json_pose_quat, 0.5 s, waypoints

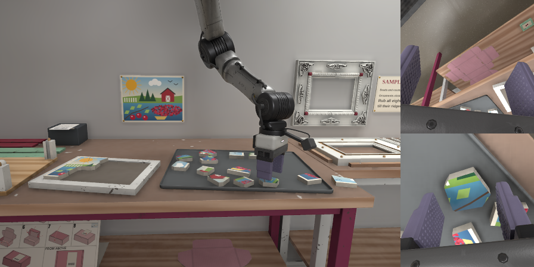R -83 -47 42, 0 0 -100, 99 13 0, 59. L 525 -64 276, 0 0 -100, 0 -100 0, 94. Base. Camera 530 309 292, -68 -70 -21, -71 70 1
{"right": {"position": [-0.083, -0.047, 0.042], "rotation": [0.001, -0.659, -0.752, 0.002], "gripper": 0.059}, "left": {"position": [0.525, -0.064, 0.276], "rotation": [0.000, -1.000, 0.000, 0.000], "gripper": 0.094}, "base": [0.000, 0.000, 0.000]}

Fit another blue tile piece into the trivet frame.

{"right": {"position": [-0.082, -0.048, 0.026]}}
